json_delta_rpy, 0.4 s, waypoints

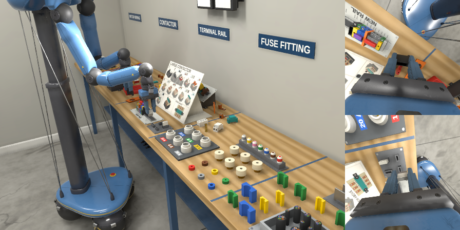R 510 -349 977, 0 1 -100, -88 -48 -1, 29. L 328 12 994, 0 0 -100, -77 63 0, 32. Base. Camera 771 -1988 1623, -8 92 -38, 100 5 -8

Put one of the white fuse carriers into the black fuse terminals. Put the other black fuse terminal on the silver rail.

{"right": {"position": {"x": -0.2, "y": -0.1, "z": 0.0}, "grip": 0.00}, "left": {"position": {"x": 48.1, "y": -60.9, "z": 1.2}, "rotation": {"roll": -0.1, "pitch": -0.2, "yaw": 25.3}, "grip": 0.00}, "base": {"forward": 0.1, "left": -0.1, "turn_left": 0.0}}
